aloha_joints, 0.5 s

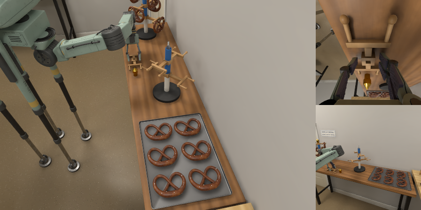R joints 2 106 -100 102 -81 105 -9, 600 265 28, 13 -45 -88, 96 27 0, 57. Torso joints 603. Base. Camera 895 -870 871, -8 66 -74, 99 12 0
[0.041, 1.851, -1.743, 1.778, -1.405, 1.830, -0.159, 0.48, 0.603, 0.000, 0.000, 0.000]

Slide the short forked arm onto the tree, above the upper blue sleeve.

[0.041, 1.851, -1.743, 1.778, -1.405, 1.830, -0.159, 0.20, 0.603, 0.000, 0.000, 0.000]
